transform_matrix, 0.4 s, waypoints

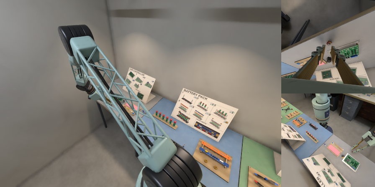R 824 -276 60, -17 -48 -86, 84 -52 13, 26. Base. Camera 36 144 833, 51 -60 -61, -76 -65 0
matrix: 0.512 0.842 -0.171 0.824 0.702 -0.525 -0.482 -0.276 -0.495 0.127 -0.859 0.060; gripper: 0.026
base: 0.000 0.000 0.000

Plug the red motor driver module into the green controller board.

matrix: 0.783 0.617 -0.081 0.827 0.607 -0.785 -0.122 -0.284 -0.139 0.046 -0.989 0.056
